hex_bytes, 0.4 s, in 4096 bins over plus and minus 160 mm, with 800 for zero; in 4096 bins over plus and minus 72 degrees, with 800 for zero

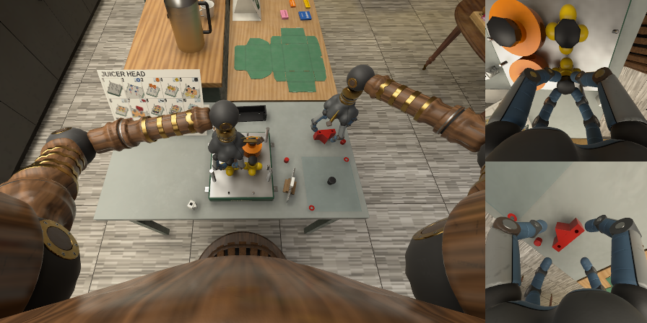R 388 808 561, 0 100 0, -10 0 99, 104, tips 0 -62 179, 61 0 179, 0 62 179, -62 0 179. L -53 762 375, -1 100 1, 73 1 -69, 34, tips 0 26 179, 27 0 179, -1 -28 179, -27 0 179. Base. Head 0 64. Camera 897, 0 90 44, 100 0 0

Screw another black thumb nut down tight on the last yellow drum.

8008008008008008007838008008008008008008008008008008008007FF801804800813CDAEAB8007857C074A80279D7F88DF7908D97F7797800800800800800
